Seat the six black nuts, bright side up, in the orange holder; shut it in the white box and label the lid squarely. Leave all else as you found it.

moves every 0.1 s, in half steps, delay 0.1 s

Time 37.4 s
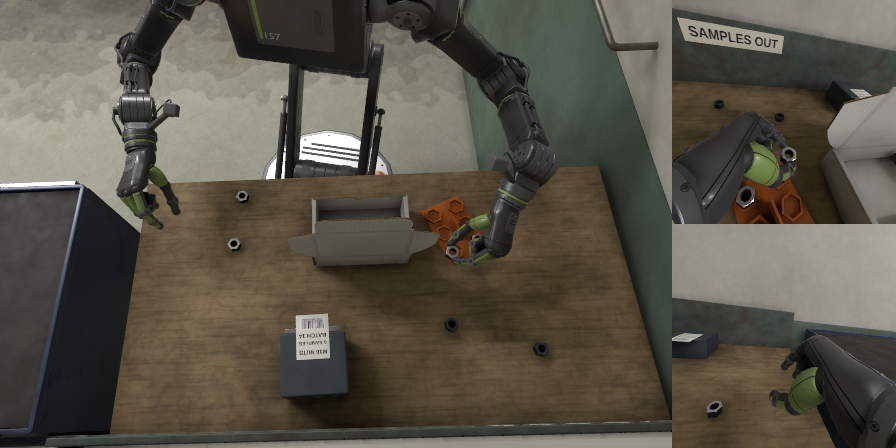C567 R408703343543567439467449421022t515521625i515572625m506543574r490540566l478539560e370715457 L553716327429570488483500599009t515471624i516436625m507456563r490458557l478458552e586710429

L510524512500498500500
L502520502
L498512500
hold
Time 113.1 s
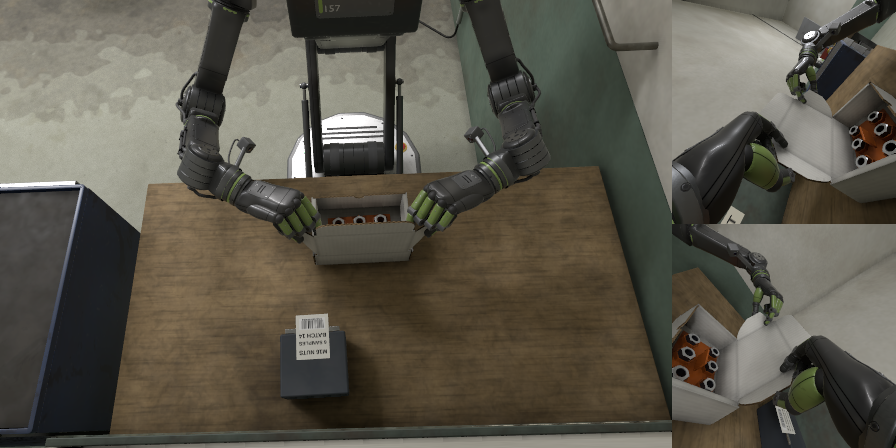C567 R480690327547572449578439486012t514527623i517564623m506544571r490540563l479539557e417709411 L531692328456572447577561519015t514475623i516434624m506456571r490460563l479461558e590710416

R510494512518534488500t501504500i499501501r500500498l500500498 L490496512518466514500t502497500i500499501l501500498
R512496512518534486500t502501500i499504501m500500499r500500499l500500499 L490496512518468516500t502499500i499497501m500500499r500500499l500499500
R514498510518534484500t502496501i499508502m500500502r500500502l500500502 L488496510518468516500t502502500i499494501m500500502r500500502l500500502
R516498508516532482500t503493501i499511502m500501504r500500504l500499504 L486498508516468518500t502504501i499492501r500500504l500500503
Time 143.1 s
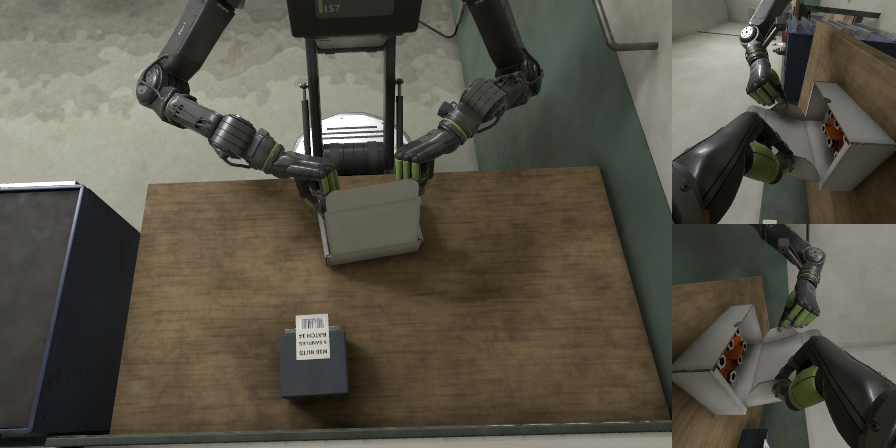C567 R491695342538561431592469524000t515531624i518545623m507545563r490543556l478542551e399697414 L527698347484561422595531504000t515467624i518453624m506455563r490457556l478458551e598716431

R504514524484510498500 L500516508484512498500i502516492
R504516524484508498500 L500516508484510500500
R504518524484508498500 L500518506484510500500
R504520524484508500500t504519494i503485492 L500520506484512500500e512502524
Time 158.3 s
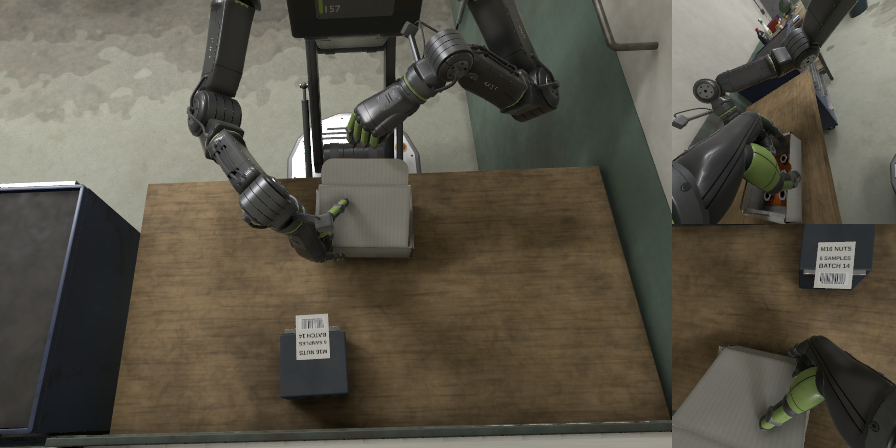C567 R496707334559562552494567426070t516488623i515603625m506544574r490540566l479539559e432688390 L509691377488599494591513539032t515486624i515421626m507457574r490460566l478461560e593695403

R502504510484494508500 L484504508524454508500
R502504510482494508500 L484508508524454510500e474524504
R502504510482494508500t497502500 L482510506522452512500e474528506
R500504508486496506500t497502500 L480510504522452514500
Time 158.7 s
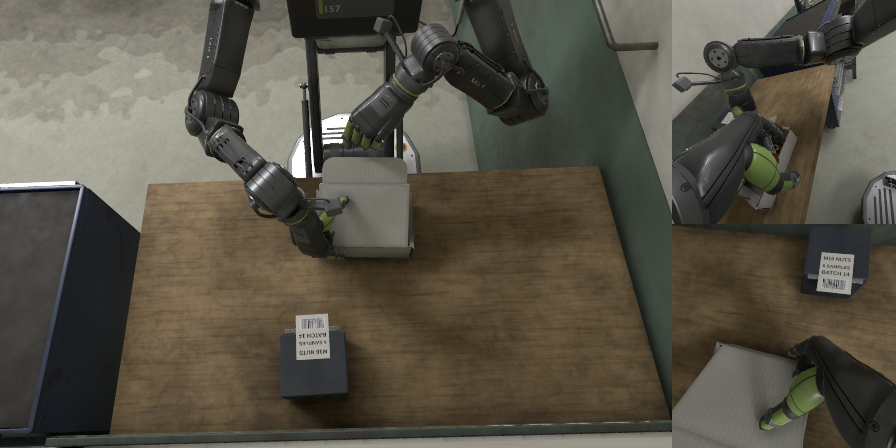C567 R496708336553571547494558419071t516488623i515603625m506544574r490540566l479539559e430690391 L505693379482598509572507569032t515486624i515421626m507457574r490460566l478461560e588698402

R500502508490496504500 L482510506520454514500
R500500504494498502500t496503500 L486508506516462512500
L490506504510472508500
Rt496503500 L494502502506484504500
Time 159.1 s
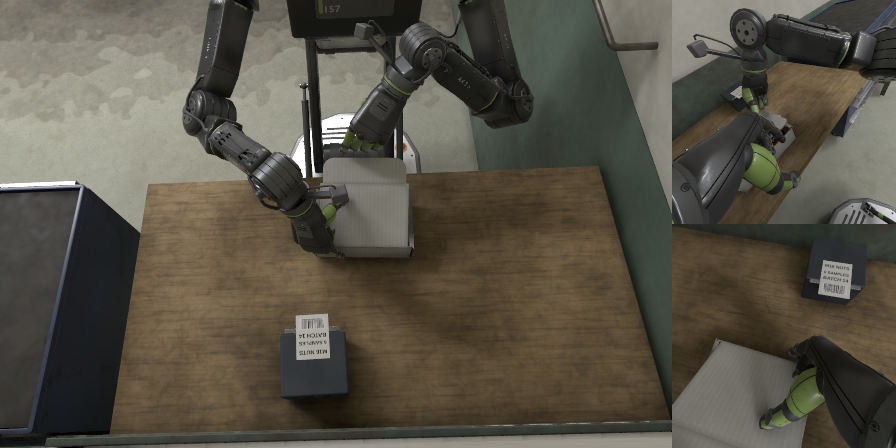C567 R496709337550576542494552415070t516488623i515603625m506544574r490540566l479539559e428691392 L501695380468594514544502590032t515486624i515421626m507457574r490460566l478461560e583703404

Rt497504500
Rt497504501
hold
hold
Rt498504500 L500500500
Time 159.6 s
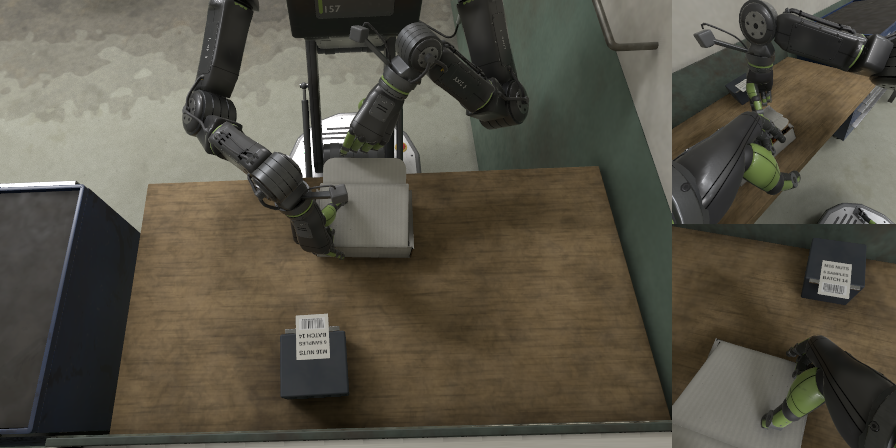C567 R496709336550576542494552415068t514490623i515603625m506544574r490540566l479539559e428691392 L500696380465593514538500593032t515486624i515421626m507457574r490460566l478461560e581704404

R500498504 L500504496
Rt499503500 L500510490
R500498504500500500500t499503501 L500512486
R500498502502500500500 L500514486498500500500
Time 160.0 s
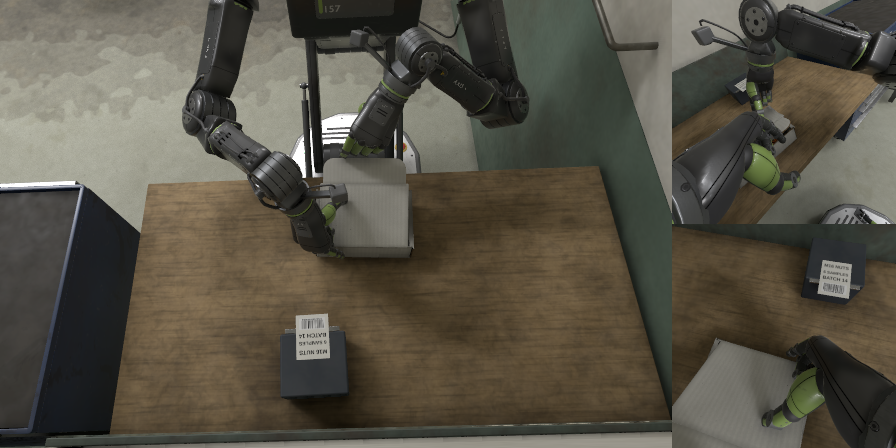C567 R496709337550576542494552415066t514492623i515603625m506544574r490540566l479539559e428691392 L500697378465593515538500592031t515486624i515423625m507457574r490460566l478461560e582704405

R500496500506502498500 L500514486496500500500
R500494498512504494500 L500514488494500500500i499495500
R500492498516506492500t501497500 L502514488490500500500
R498494498518506492500t501495500 L502516490490498500500i499491500
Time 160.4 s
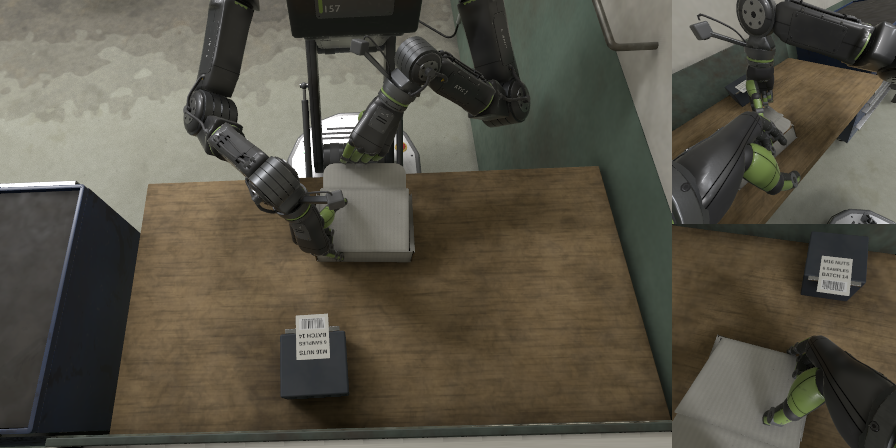C567 R496708336553571546494557418066t514494624i516607623m506544574r490540566l479539559e429690391 L499700375465593511539503592029t515486624i516427625m507457574r490460566l478461560e583705406

R498494498516504492500 L502514488488498500500i498489500
R500496500514504494500i499495502 L500516486486498500500i498486500
R502496502512504496500i498493502 L500518486486498498500i497484500
R502498504510502496500i498490503 L502516486484498498500i497482500
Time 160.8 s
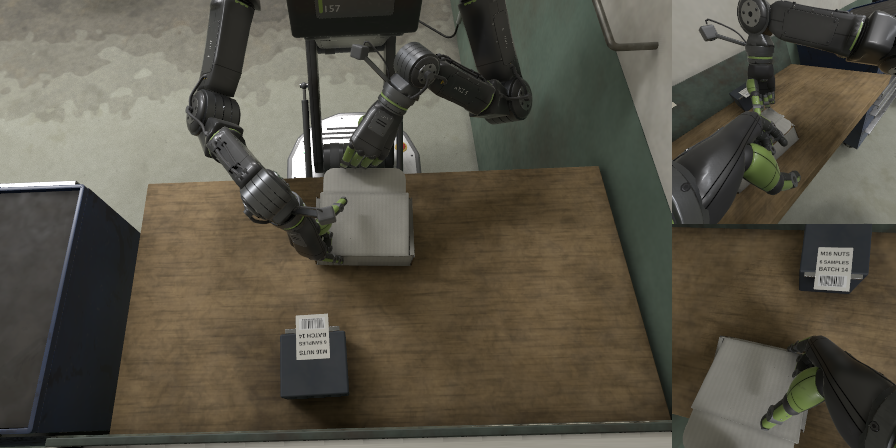C567 R496707335558564551494565424074t515489623i517612621m506544574r490540566l479539559e431688390 L499703374465594502539513591028t515486624i516430624m507457574r490460566l478461560e585708410

Ri497487505 L502516484484498500500i497480500
R502500508506500498500i496483506 L502516482486498500500i496479500
Ri496479507 L502516480486496500500i496477500
Ri495475509 L502514480490496500500i496475500
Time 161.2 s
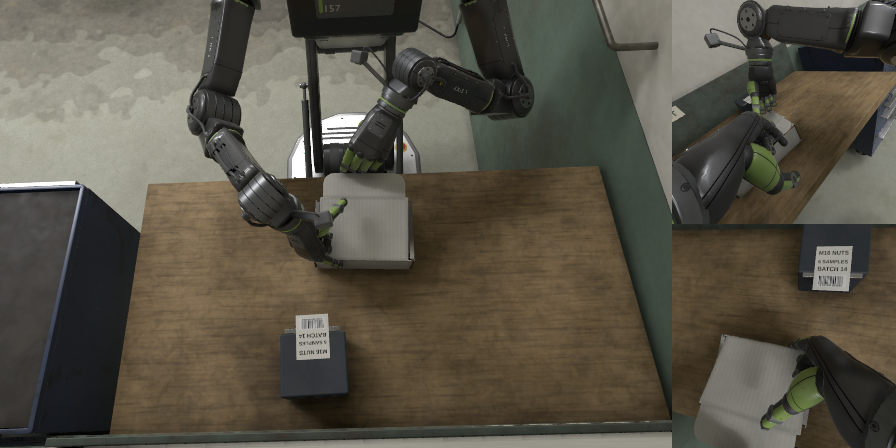C567 R496706334560562551494567426077t515489623i518618618m506544574r490540566l479539559e432688390 L499706371465593492540523589027t515486624i516430624m507457574r490460566l478461560e587710413

Ri495472509 L504510482494496500500i495473499
Ri495469509 L504506484496496498500i495471499
Ri495467510 L504504484i495469498
Ri495465510 Li494469497
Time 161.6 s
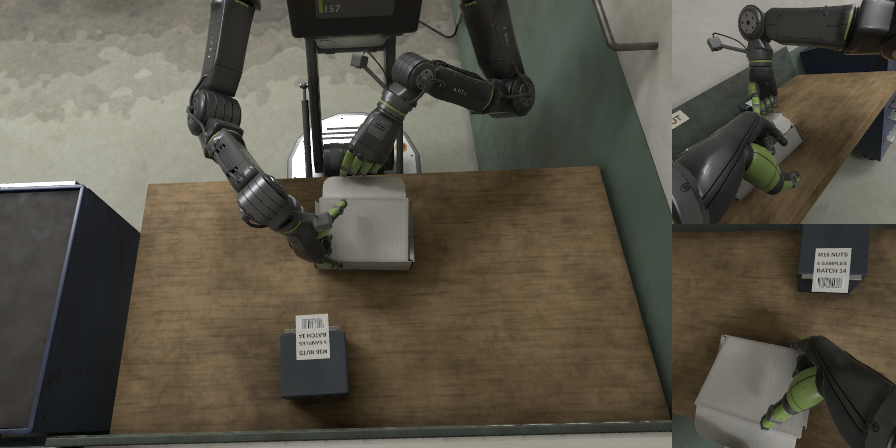C567 R495706333559562551494566425075t515489623i517615620m506544574r490540566l479539559e432688390 L499708370465593486539528588031t515486624i515423626m507457574r490460566l478461560e589711416

Ri497469507 Li496479496
Li498486497
R502500508t497508503i500488502 Li500493499
Rt497508503i501495501 L500498496494500502500i501498500
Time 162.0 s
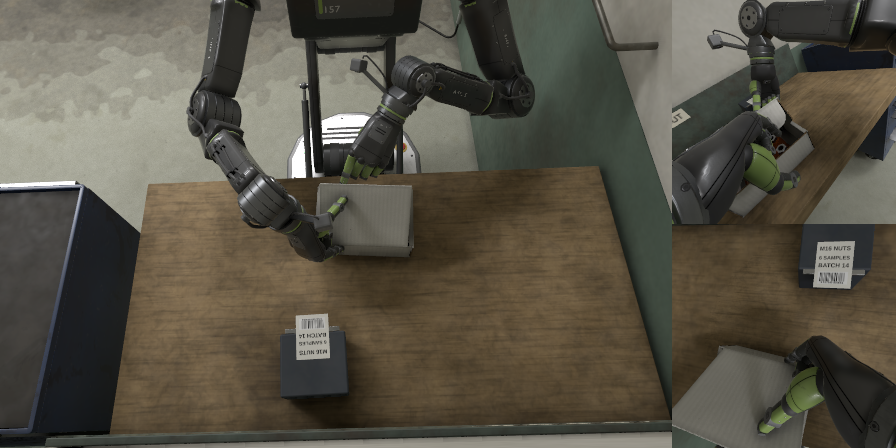C567 R496706335559561553494568427067t517484621i512588628m506544574r490540566l479539559e432688390 L500709369465593487539527588040t515486624i511405624m507457574r490460566l478461560e589711416

Rt496509502i501500500 L500504492490500502500i501501500
Rt496509502i501504499 L500508488486500500500i502503500
R502500506i501507499 L498512486482498500500i501504501
R502500506496498502500i501510498 L500512484478498500500i501504501
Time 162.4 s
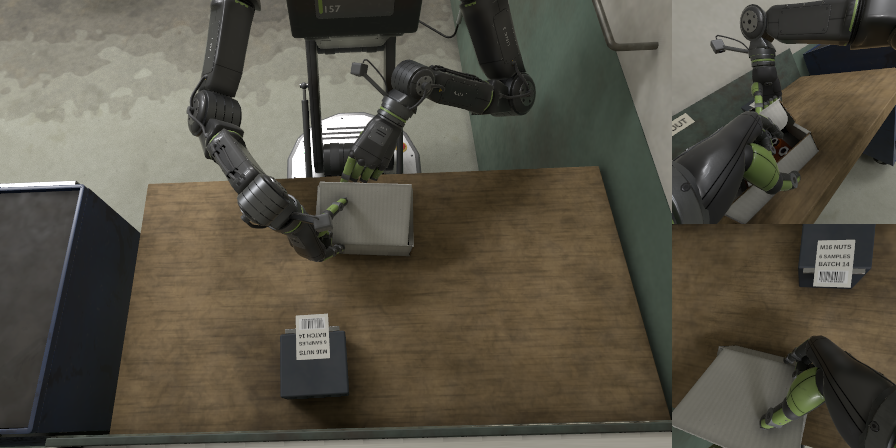C567 R496706335559560553495569428061t515490623i514588628m506544574r490540566l479539559e432688390 L500710366465591479539534586037t515486624i514412625m507457574r490460566l478461560e590712418

R502502504t498503501i501512497 L500510484478500500500i501503501
R502502504496498502500i501511497 L500502486482500502500i500502500
R502502504494498502500t498501500i501510497 L500492490486500502500i500501500
R500500504494498502500 L500480494490500500500i499500500
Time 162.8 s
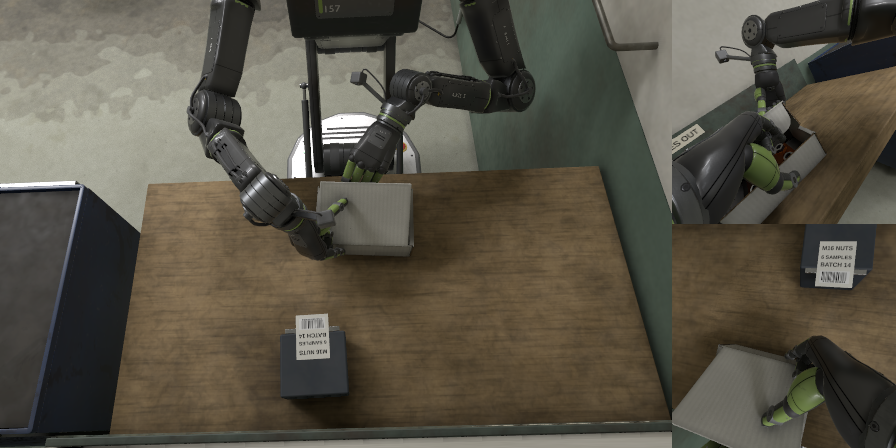C567 R496707335558563552495567426064t515492624i515598626m506544574r490540566l479539559e432688390 L500712363465587467538546580032t515486624i516420626m507456574r490460566l478461560e591715422

R500500506494498502500t498500500i500506498 L500474498
R502502508492498504500 L500472500496498502500i499495500
R502506510488496506500t495502500 L500476502494498502500i499492499
R504508512482494508500 L500488506494500502500i498490499
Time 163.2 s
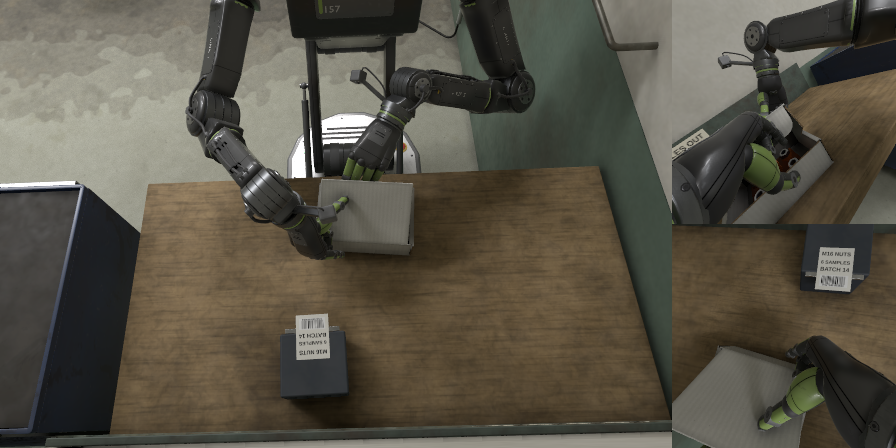C567 R496707335556566550494564423072t519486623i515601625m506544574r490540566l479539559e431688390 L500709362466587464538548579029t515486624i516427626m507457574r490460566l478461560e591714421

R504510514478494510500t493506501 L500500508494500502500i498489499
R502510514476494512500t493507502 L500510506492500500500i498488500
R502512512476492512500t492508502 L500512504492500500500i498488500
R504516514476492512500t491509502e480510512 L500512504492498502500i499487500m499500501
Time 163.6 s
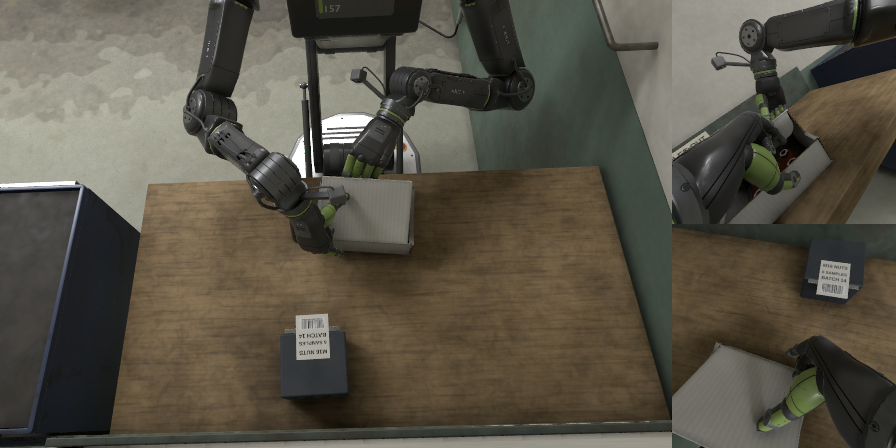C567 R496708337550576542494552415072t519485622i515602625m506544574r490540566l479539559e429690391 L500711364465585460539552576030t515486624i515425625m507457574r490460566l478461560e591716424

R504516514478494512500t490510502 L500512504492498502500i499487500
R502518514480494510500t489511502 L500508504492500502500
R502520514480494510500t488511502 L498502506494500500500i499487499
R500520512480496510500t488512502 L498492512494500500500i499487499
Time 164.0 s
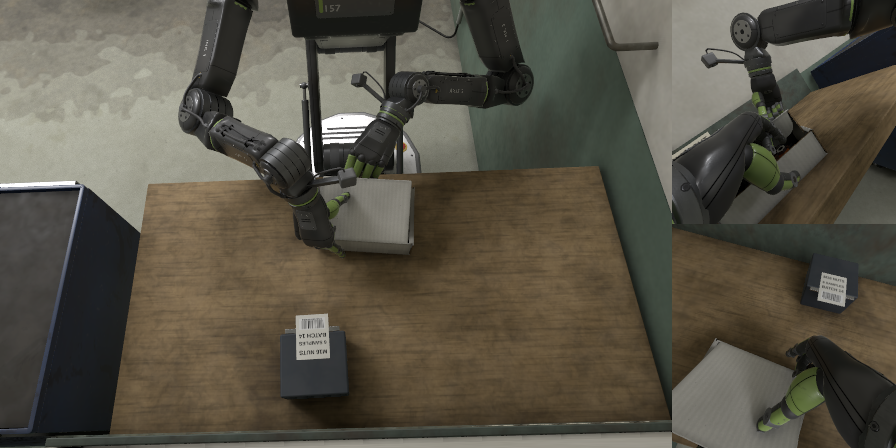C567 R496709338543584534494540409073t519485622i515602625m506544574r490540566l479539559e426690392 L500715366465582455539556573031t515486624i515422626m506457574r490460566l478461560e593719430

R500518512482496508500t488513502 L500480516
R502516512482496508500t489511501 L502476522i498486499m501500500
R502514510482498508500t491506500 L502474522500498502500
R500510508480498508500t494501499 L500472520506498502500i498493499
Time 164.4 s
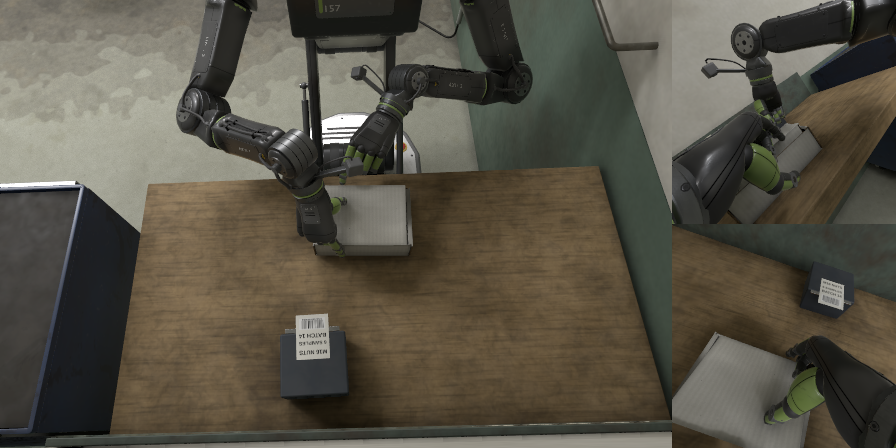C567 R497712339538589526494530405062t510496624i515602625m506544574r490540566l479539559e425692394 L500713370465581453539558572036t515486624i514413625m506457575r490460566l478461560e593720432

R498506506480498506500t497499499 L498470518512500500500i501507500e492488470
R498506506482498506500t498499499 L498466512516500498500i501510501
R498506506482498506500t499499499 L500468510518500498500i501509501
R500506506486498504500t500499499 L500474508514500500500
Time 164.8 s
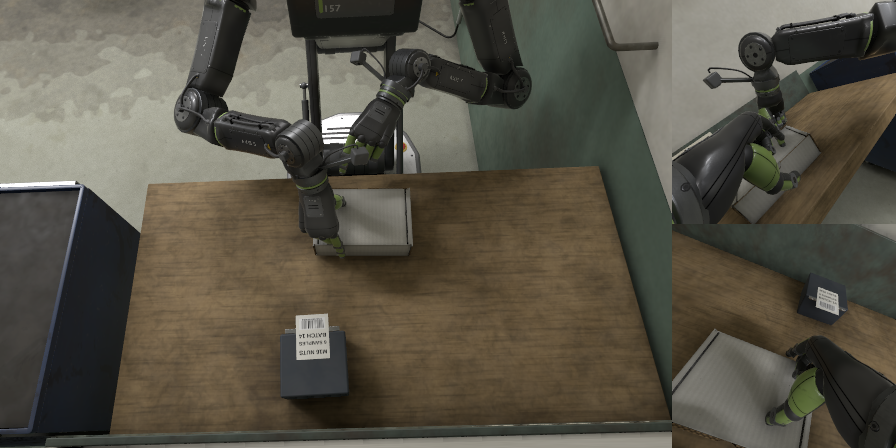C567 R497713339534593514494517402063t510495624i515602625m506544574r490540566l479539559e423694396 L500706373465585461538551577034t515486624i515417625m507457575r490460566l478461560e591718427

R500504506490498502500t501499500 L500482508508500500500
R500504506494500502500t502500500 L500490504504500500500i500501500
Rt502501501
R502506504t502501501
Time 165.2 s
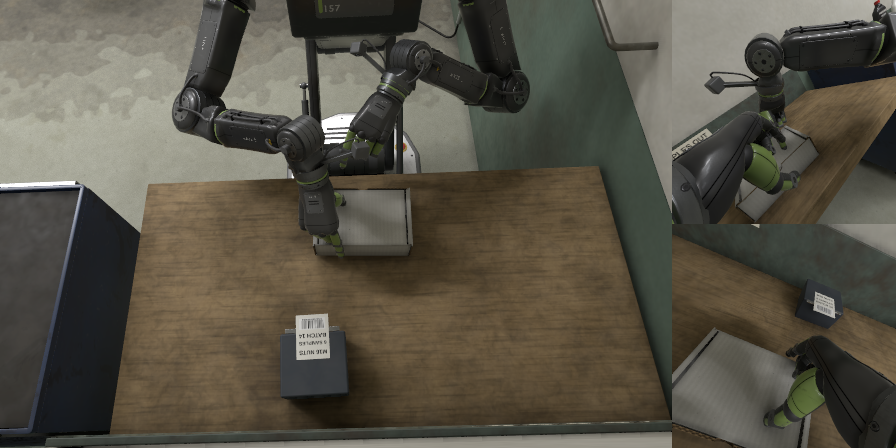C567 R496713340532594510494512401065t512493623i515602625m506544574r490540566l479539559e421695397 L500703374465587466538547580032t515486624i515420626m507457575r490460566l478461560e589716423

hold
Rt503500500
hold
Rt503500500
Rt504501500
L502500502
hold
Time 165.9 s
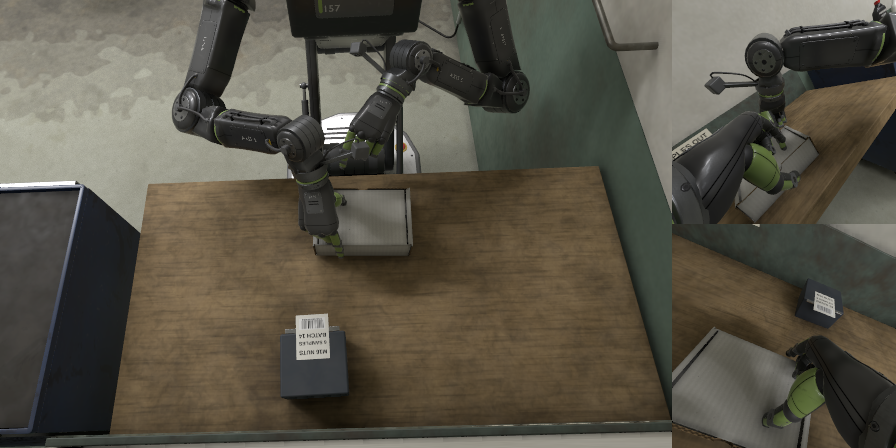C567 R496713340532594510494512401066t514492623i515602625m506544574r490540566l479539559e421695397 L500704374465587466538547580032t515486624i515421626m507457575r490460566l478461560e589716422

hold
L500498502
hold
Rt503501500
hold
hold
Rt503501501
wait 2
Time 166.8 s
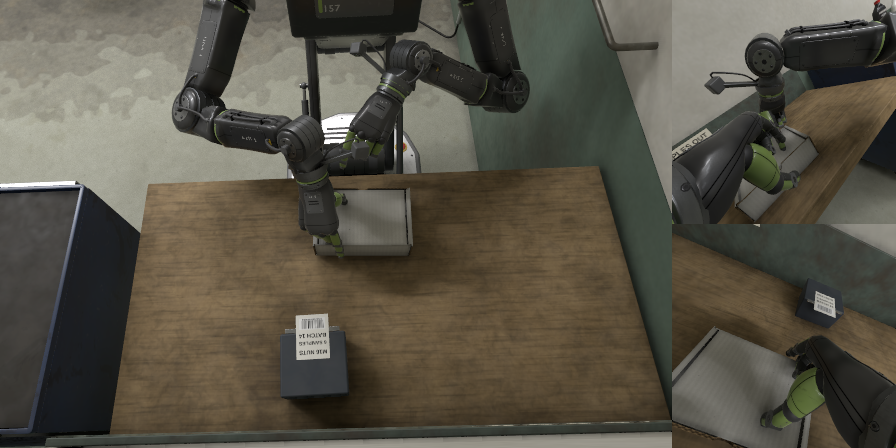C567 R496714340532594510494512401067t516491623i515603625m506544574r490540566l479539559e421695397 L500704374465587466538547580032t515486624i515421626m507457575r490460566l478461560e589716423

hold
Rt501502500
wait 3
Rt500502501
hold
hold
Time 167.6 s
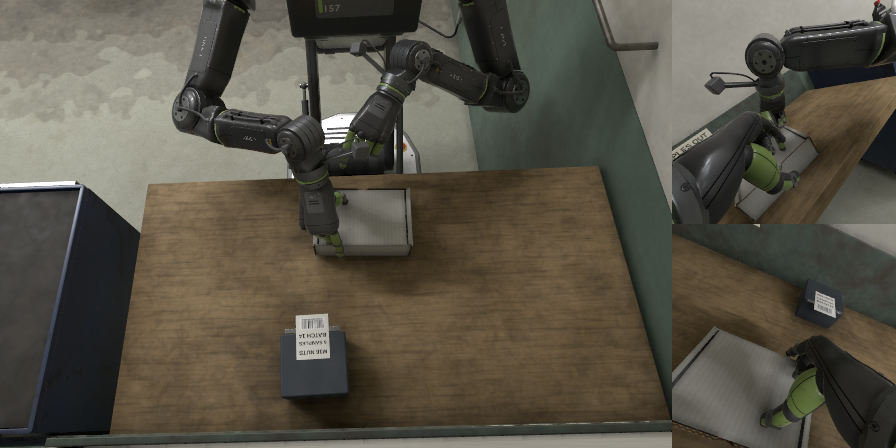C567 R496714340532594510494512401067t517491623i515603625m506544574r490540566l479539559e421695397 L500704374465587466538547580032t515486624i515421626m507457575r490460566l478461560e589716423

hold
hold
Rt499502500
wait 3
Rt499502500
hold
R502502500 L504498498502500500500t500507500i500493500
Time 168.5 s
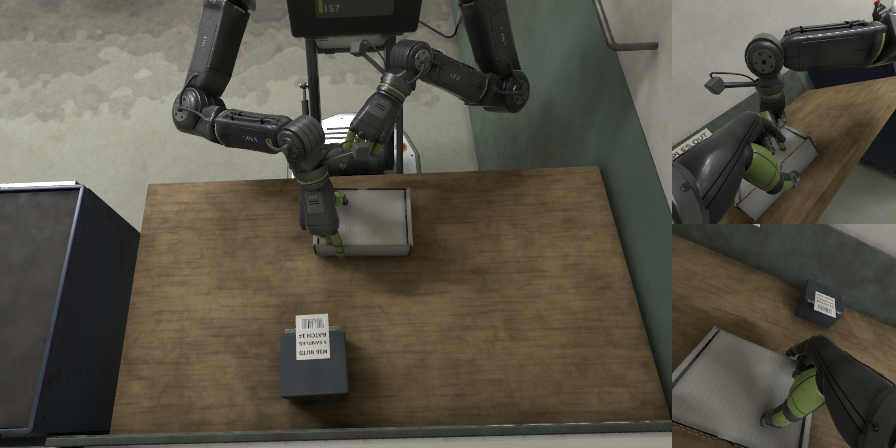C567 R496714340532594510494512401067t516491623i515603625m506544574r490540566l479539559e421695397 L500704374465587466538547580032t515486624i515421626m507457575r490460566l478461560e589716423

R502496496 L512498482508496502500t500519500i500481500
R500486492 L525498460516490506500t500519500i500481500
R500468488t499502501 L539498433524484510500
R498454486496500500500t499498500 L549498415530480512500
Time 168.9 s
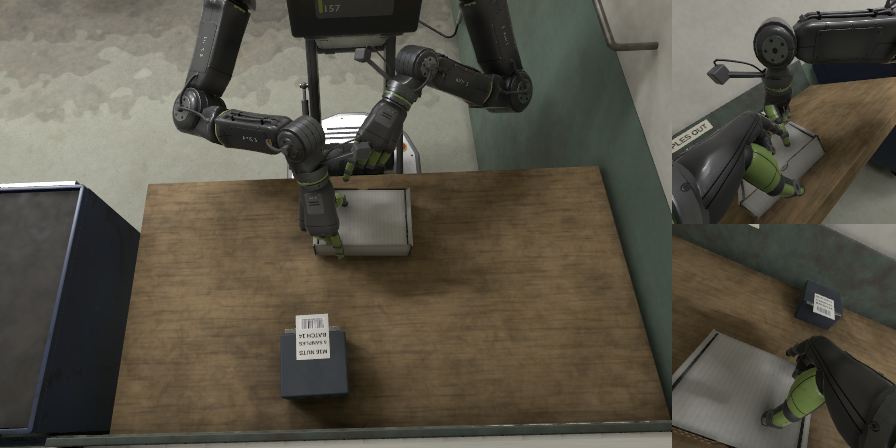C567 R496712338532594509494512401066t515493623i515603625m506544574r490540566l479539559e422694396 L503704368464589472532540586059t515503625i515402626m507457575r490460566l478461560e590715421

R488452476488496498500t500496500 L551500409536482513500
R475458462476494496500t500509501i500493501 L550502407538484513500
R457474441464490495500t500516501i499488501 L546506405540488515500
R445486425452486493500t500515501i500489500 L542510403544494517500
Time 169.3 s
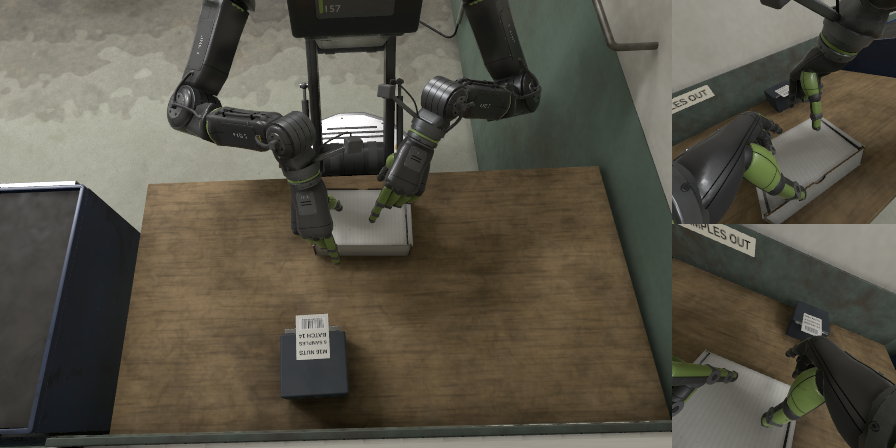C567 R493703331534594498498499400061t515495624i515598626m506544574r490540566l479539559e420691395 L514705348457590492518517597062t515506624i515400626m507457575r490460566l478461560e591709415

R443496421448486493500t500511500 L536514403544498517500
R445498423448488493500t500512500i500494499 L532516406544500517500
R455500433448492497500t500512500i500489500 L525514426536502515500
R465502445446498501500t500511500i500488500 L519508448526502512500
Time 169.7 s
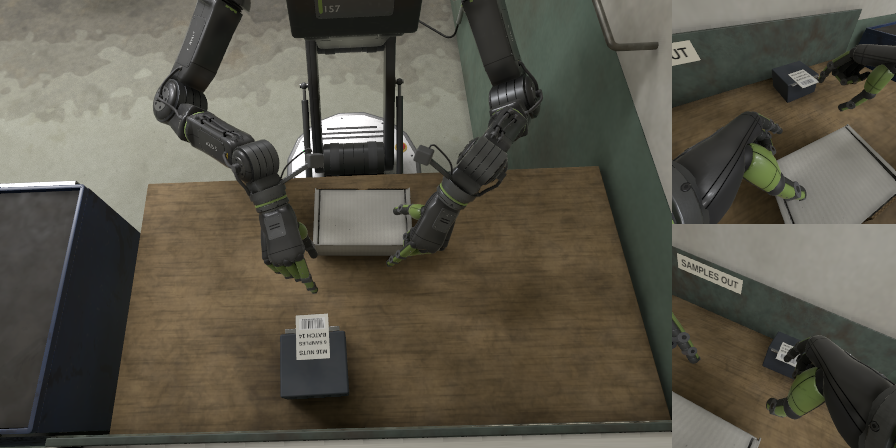C567 R481701312539586467505462408039t515512625i515588625m506544574r490540566l479539559e411694402 L521708329445581520517487598062t515506624i515400626m507457575r490460566l478461560e587701404

R481506460444504505500t500509500i500488500 L512504476512500506500
R492510474448508509500t500508500i500488500
R500510486458510509500t500508500i500488500
R502508490470508506500t500502499i500496499 L500498502
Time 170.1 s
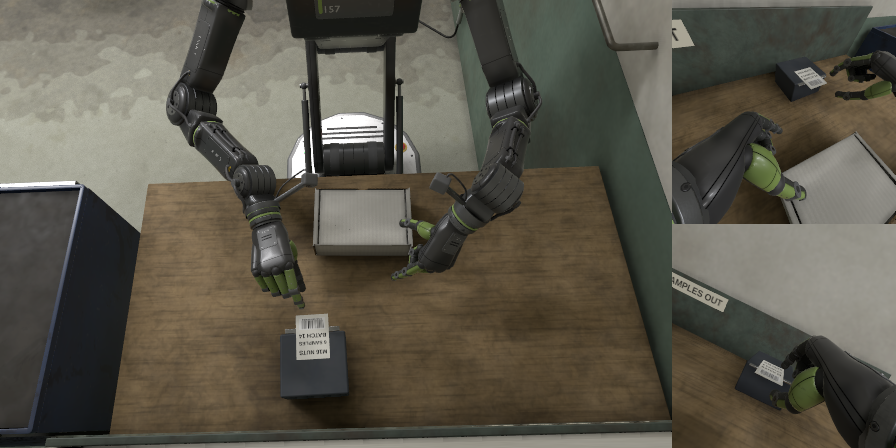C567 R477702302534569436505431428020t515523625i515572626m506544574r490540566l479539559e413704409 L523708324442577527518480596062t515506624i515400626m507457575r490460566l478461560e583696400

R502506494484504504500t501508498i501491498m500500498r500501498l500500499 L500500500
R500502500494502502500t500501500i500498500m500499500r500501500l500499500
Rt501506499i501493499m500500499r500500499l500500499
R500496502t501509498i501491498m500500497r500500497l501500497
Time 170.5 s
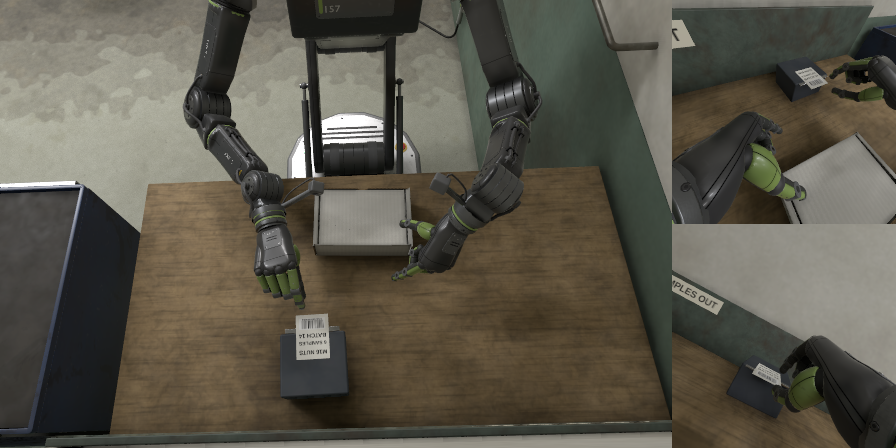C567 R476703301530562428504423436010t515529624i516565625m506543573r490541565l478539559e419711413 L523709324442577527518480596062t515506624i515400626m507457575r490460566l478461560e583696400

R500496502t500501500i499500500m500500501r500500501l501500501
Rt500503500i500498500m500500499r499500500l501500500
R504502500t499494502i499506502m500500502r500500502l500500502
R508508496m500500501r500500501l500500501
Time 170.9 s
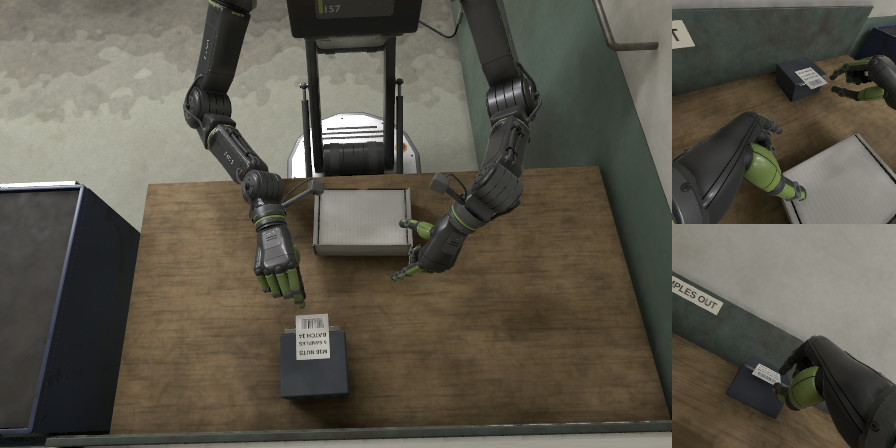C567 R476703301530562428504423436004t516533623i516561624m506543573r490540565l479539558e419711413 L523709324442577527518480596062t515506624i515400626m507457575r490460566l478461560e583696400

R514512492i499504501m500500502
R518518486
R518516480
R512508476
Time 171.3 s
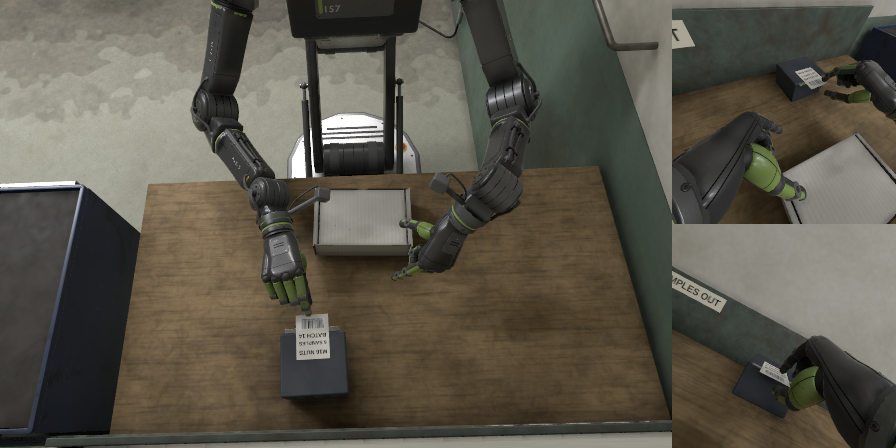C567 R480707298530562428504423436011t515529625i515565625m506543574r490540566l479539559e423713412 L523709324442577527518480596062t515506624i515400626m507457575r490460566l478461560e583697400

R504500478t500506500i500495500
R500498486
R500498492t500506500i500494500
Rt500505500i501494500
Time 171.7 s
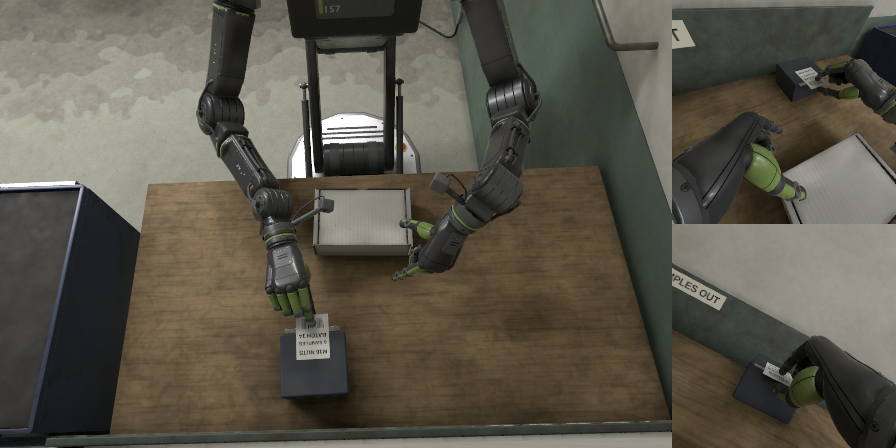C567 R481708293530562428504423436004t515533625i515561626m506543574r490540566l479539559e427712409 L523709324442577527518480596062t515506624i515400626m507457575r490460566l478461560e583697400

Rt500505500i501495500
Rt500505500i501494500
Rt500505500i501494500
Ri500497500
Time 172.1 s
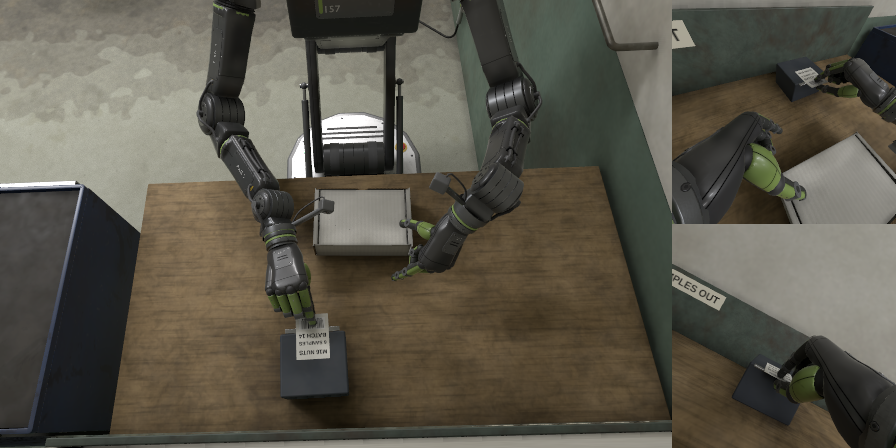C567 R481708293530562428504423436000t515538625i516556626m506543574r490540566l479539559e427711408 L523709324442577527518480596062t515506624i515400626m507457575r490460566l478461560e583697400

Rt501506497i501494497m500500499r500500499
R500500500t501511496i502489495m500500497r500500497l500500498
Rt501514494i502485493l501500497
Rt501511496m500500497r500500497
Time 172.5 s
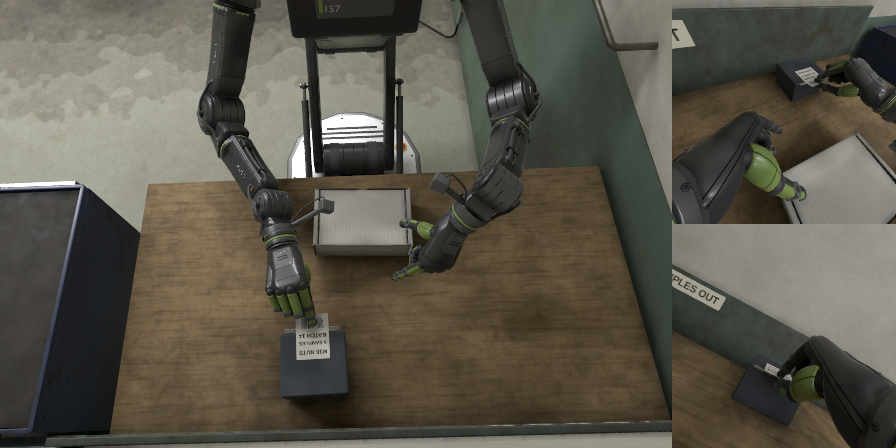C567 R481708293530562427504423436000t515542624i517555626m506543573r490540564l479539558e427711408 L523709324442577527518480596062t515506624i515400626m507457575r490460566l478461560e583697400

R500498504t501511496i503485494m500500497r500500497l501501497
R500496506m500500497r500500497
R500490510m500500497r500500497l500500498
R500482514m500500497r500500497l500500498
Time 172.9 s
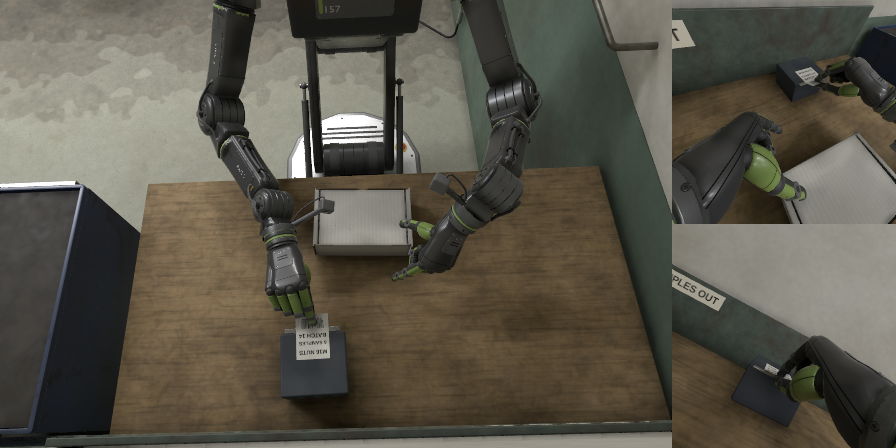C567 R481707293530562428504423436000t516543623i517554626m506543569r490540561l479540555e427711408 L523709324442577527518480596062t515506624i515400626m507457575r490460566l478461560e583697400

R500472520m500500497l500500498
R498466520m500500497r500501497l500501498
R498462520e476486496
R498458520m500501498l500501499e476484496
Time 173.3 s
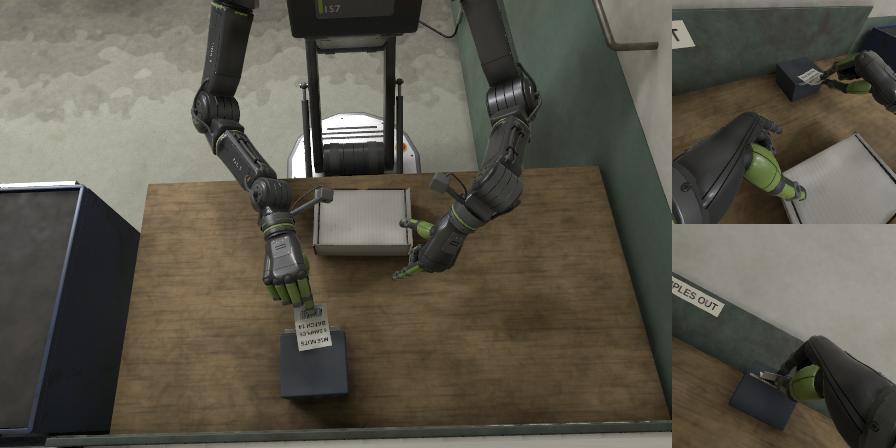C567 R481702297530562428504423436000t515543623i518553625m506543565r490541558l479540553e424710409 L523709324442577527518480596062t515506624i515400626m507457575r490460566l478461560e583697400

R500456526500500498500e480488498
R501452532m500501498r499501499l500501499
R511460544500502498500
R527476560500506496500
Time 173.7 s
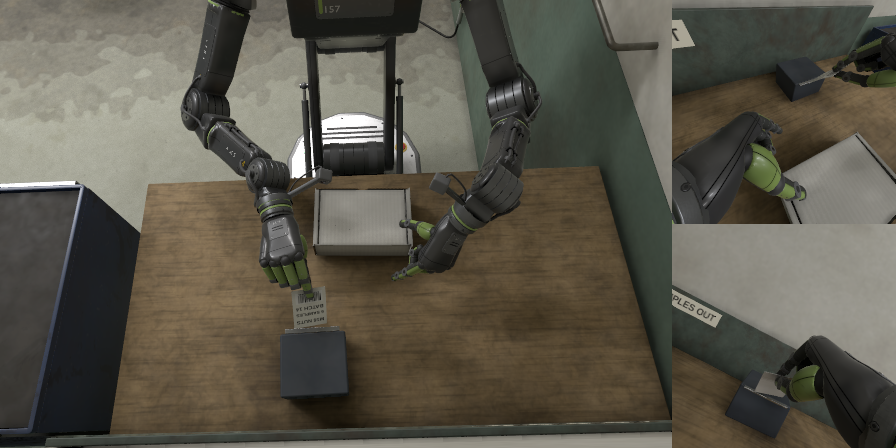C567 R481692303531562428503423436000t515543623i518553625m506545563r490542557l478541551e419708409 L523709324442577527518480596062t515506624i515400626m507457575r490460566l478461560e583697400

R539492571500508496500
R543498575500510494500
R543500577500510494500e539540533
R543502579500510494500e541536533
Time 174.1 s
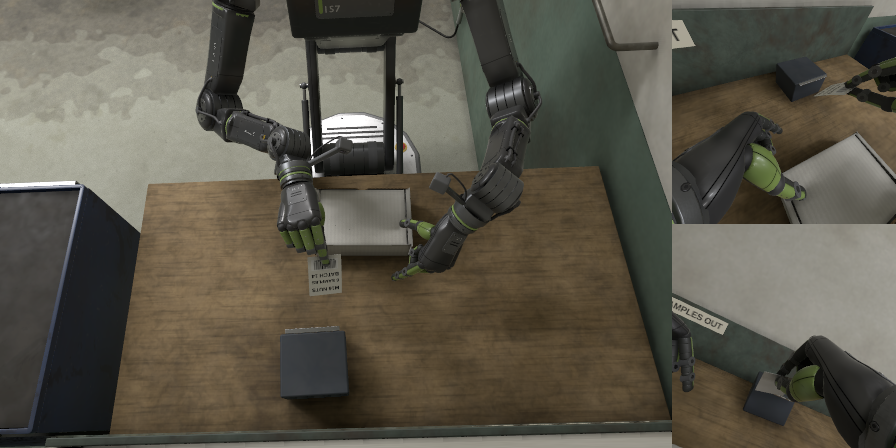C567 R489691318528561426496424435000t515543623i518553625m506545563r490542556l478542551e425715414 L523709324442577527518480596062t515506624i515400626m507457575r490460566l478461560e583697400

R543500577500510494500
R545500577502510494500
R545500579502508496500e530516518
R543500577500508496500e508502500
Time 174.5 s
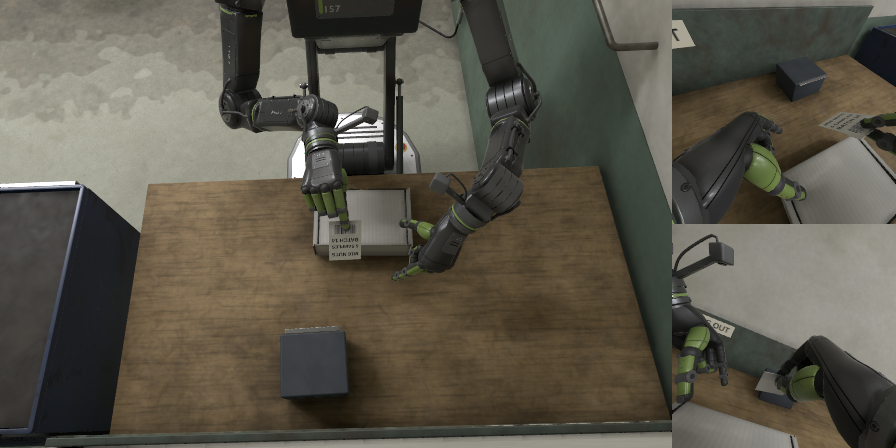C567 R498692335525561425488425435000t515543623i518553625m506545563r490542556l478542551e435724423 L523709324442577527518480596062t515506624i515400626m507457575r490460566l478461560e583697400

R535502567500508494500e516504502
R527502552500508496500t502510496r500501499e528510512
R517500532500504498500
R508498514
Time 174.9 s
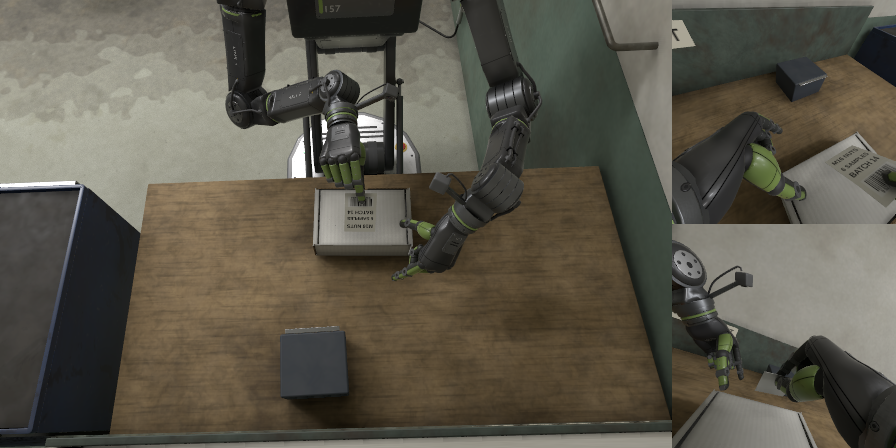C567 R505692348523560424482425436000t516543623i518553625m506545563r490542556l478542551e439725425 L523709324442577527518480596062t515506624i515400626m507457575r490460566l478461560e583696400

hold
hold
hold
hold
R500506502
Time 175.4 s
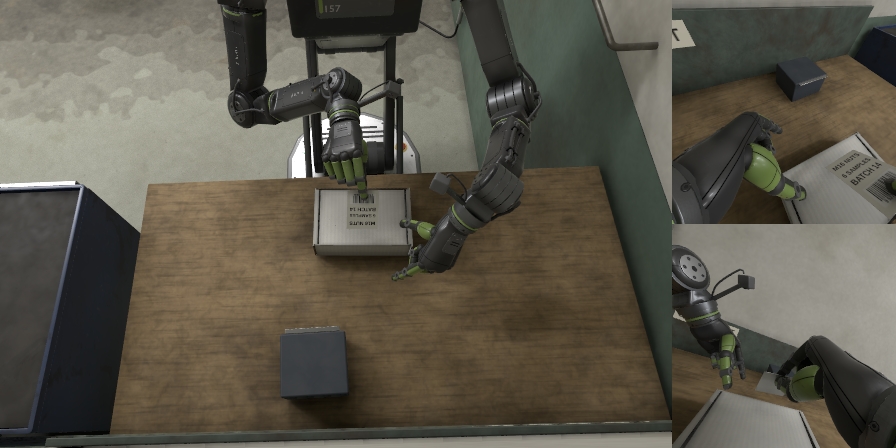C567 R505692348523560424482426436000t516543623i518553625m506545563r490543556l478542551e440726425 L523709324442577527518480596062t515506624i515400626m507457575r490460566l478461560e583696400

R500514502500498500500
R500524502502496498500
R500530502
R500526502
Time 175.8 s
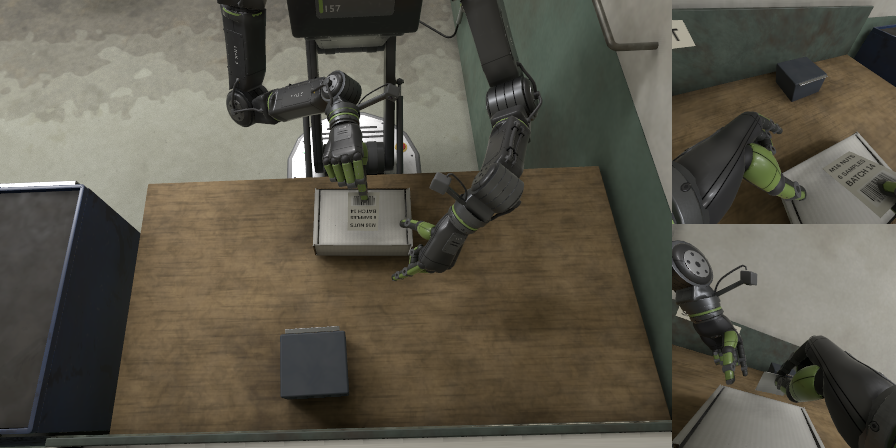C567 R506696348524561424483426435000t516543623i518553625m506545563r490543556l478542551e438726427 L524709324442577527518480596062t515506624i515400626m507457575r490460566l478461560e583696400

R500518504502498500500
R500510506504498500500t503510496
R498508508508500500500
R498508508512500500500
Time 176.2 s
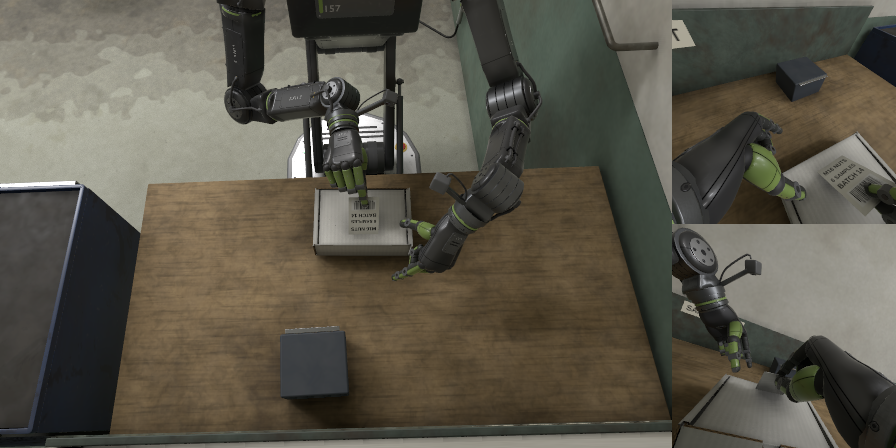C567 R506701349525562426483427433000t516543623i518553625m506545563r490543556l478542551e437727430 L524709324442577527518480596062t515506624i515400626m507457575r490460566l478461560e583696400

R498506508514500498500
R500506508516500498500e508498490
R500508506518502500500e510496486 L498498502
R498508504518502500500e508494482 L490498506
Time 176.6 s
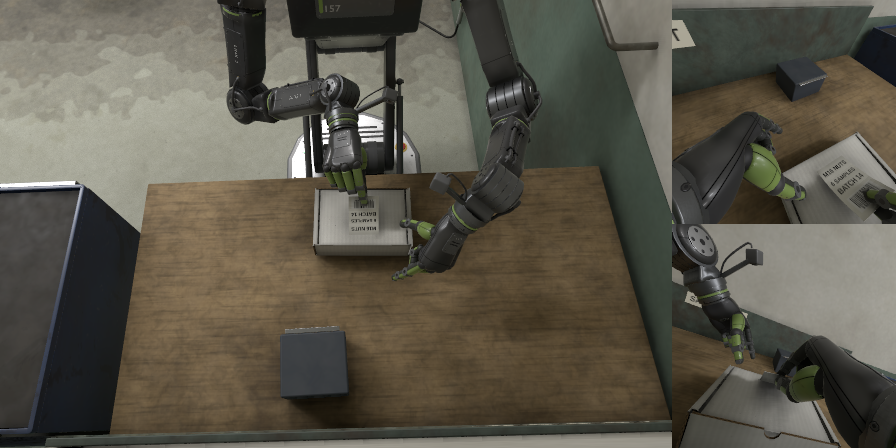C567 R506703350526569433483435426000t516543623i518553625m506545563r490543556l478542551e438727429 L524709324442577527518480596062t515506624i515400626m507457575r490460566l478461560e583696400

R498508502516500500500e502490480 L478502510
R498510502516500500500e498490478 L464506515
R498512502516500500500e498490480 L454508519
R498512504514500500500e500494486 L452512519
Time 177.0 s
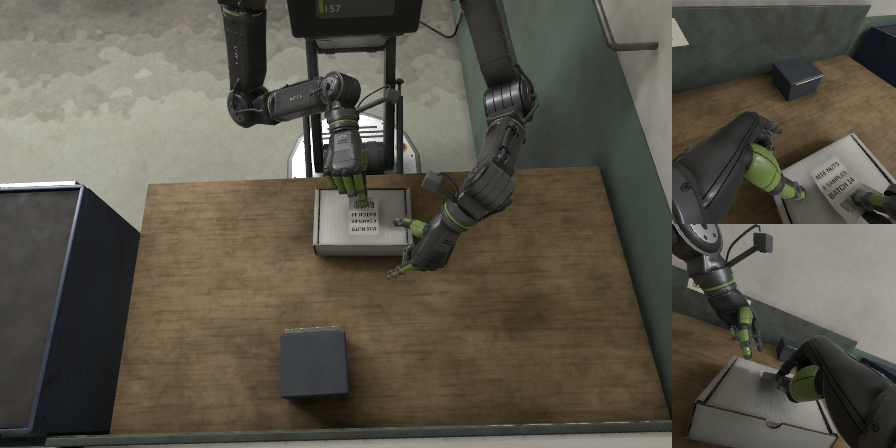C567 R506706351525577442483445419000t516543623i518553625m506545563r490543556l478542551e439726425 L519709325442577527518480596062t515506624i515400626m507457575r490460566l478461560e582698400

R498508502512500500500e504496492 L456512517
R498506502508500500500e504498496 L470514514
R498504502506500500500 L482516508
L492520504
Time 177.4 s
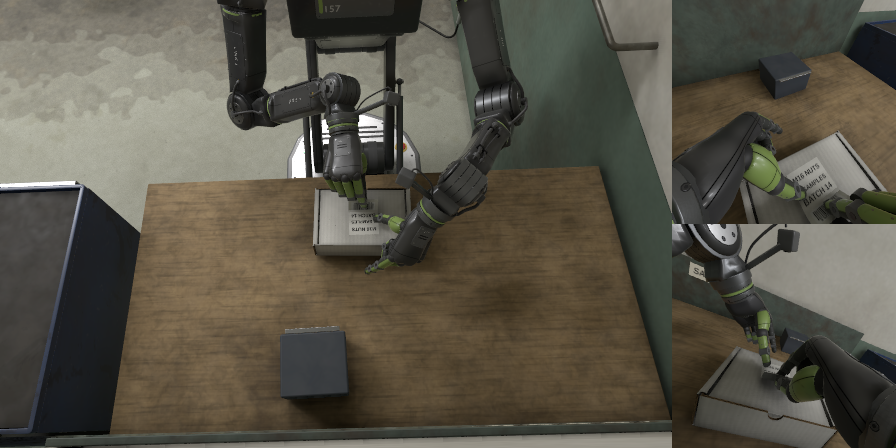C567 R506708351525582449483452414000t516543623i518553625m506545563r490543556l478542551e440725423 L510713329442577527518480596062t515506624i515400626m507457575r490460566l478461560e578701401

R500498502t502507498i501489496 L496520502
Rt501502499i500496499 L500516502
Rt500499500i500501500 L498514504
Rt500497500i500504500 L498512504t495496501
